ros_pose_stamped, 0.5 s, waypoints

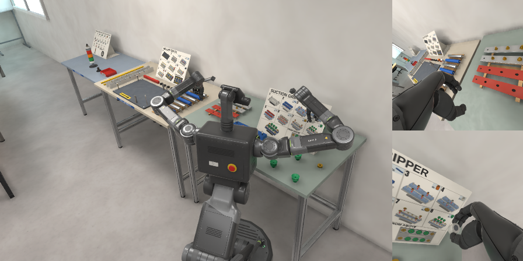R 400 -374 1077, 1 -1 -100, 76 -65 1, 19, tips 15 27 125, 24 62 126, 6 61 125, -10 42 57, -22 42 51. L 539 384 1044, 0 -1 -100, -87 -50 0, 33, tips 15 -23 124, 23 -71 125, 6 -71 125, -10 -40 66, -22 -39 60. Base. Camera -1194 -499 2066, 73 40 -55, 42 -90 -11
right_pose: {position: {x: 0.4003, y: -0.3736, z: 1.0766}, orientation: {x: 0.908, y: 0.418, z: 0.002, w: 0.005}}
right_gripper: {position: 0.0191}
right_thumb: {thumb_x: 0.0146, thumb_y: 0.0275, thumb_z: 0.1245}
right_index: {index_x: 0.0241, index_y: 0.0620, index_z: 0.1258}
right_middle: {middle_x: 0.0061, middle_y: 0.0611, middle_z: 0.1252}
right_ring: {ring_x: -0.0099, ring_y: 0.0422, ring_z: 0.0566}
right_little: {little_x: -0.0221, little_y: 0.0417, little_z: 0.0514}
left_pose: {position: {x: 0.5385, y: 0.3837, z: 1.0442}, orientation: {x: 0.866, y: -0.500, z: 0.003, w: 0.002}}
left_gripper: {position: 0.0334}
left_thumb: {thumb_x: 0.0150, thumb_y: -0.0225, thumb_z: 0.1244}
left_index: {index_x: 0.0232, index_y: -0.0713, index_z: 0.1255}
left_middle: {middle_x: 0.0064, middle_y: -0.0706, middle_z: 0.1254}
left_ring: {ring_x: -0.0100, ring_y: -0.0401, ring_z: 0.0659}
left_little: {little_x: -0.0215, little_y: -0.0389, little_z: 0.0595}
base: {forward: 0.0000, left: 0.0000, turn_left: 0.000}

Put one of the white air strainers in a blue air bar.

right_pose: {position: {x: 0.4143, y: -0.1889, z: 1.0247}, orientation: {x: 0.847, y: 0.531, z: -0.003, w: 0.002}}
right_gripper: {position: 0.0046}
right_thumb: {thumb_x: 0.0163, thumb_y: 0.0368, thumb_z: 0.1225}
right_index: {index_x: 0.0229, index_y: 0.0551, index_z: 0.1238}
right_middle: {middle_x: 0.0060, middle_y: 0.0582, middle_z: 0.1242}
right_ring: {ring_x: -0.0100, ring_y: 0.0421, ring_z: 0.0567}
right_little: {little_x: -0.0216, little_y: 0.0413, little_z: 0.0523}
left_pose: {position: {x: 0.5390, y: 0.3842, z: 1.0439}, orientation: {x: 0.866, y: -0.500, z: 0.003, w: 0.002}}
left_gripper: {position: 0.0336}
left_thumb: {thumb_x: 0.0151, thumb_y: -0.0217, thumb_z: 0.1244}
left_middle: {middle_x: 0.0064, middle_y: -0.0707, middle_z: 0.1254}
left_ring: {ring_x: -0.0100, ring_y: -0.0400, ring_z: 0.0659}
left_little: {little_x: -0.0213, little_y: -0.0389, little_z: 0.0596}
base: {forward: -0.0002, left: 0.0000, turn_left: 0.000}
